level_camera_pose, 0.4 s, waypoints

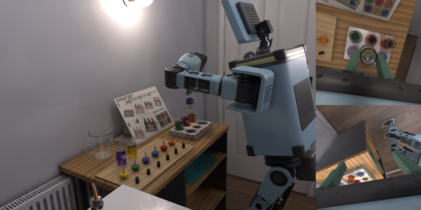R 569 375 1738, -18 97 -17, 69 0 -73, 110. L 175 343 1546, -26 95 20, 57 -1 82, 37. Base. Camera 1470, -1 26 97, 100 5 0
R642594684482597483569500427110 L544586637474595520557499582037 B500500500

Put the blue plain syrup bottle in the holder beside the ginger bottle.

L561595649474594520557499582000
